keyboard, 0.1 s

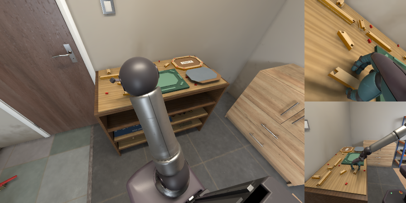R -156 568 636, 0 100 0, -13 0 99, 42, tips 15 18 124, 24 76 125, 6 75 126, -10 40 66, -21 39 60. Base. Camera 603, 0 73 68, 100 0 0

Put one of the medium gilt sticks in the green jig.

> x9
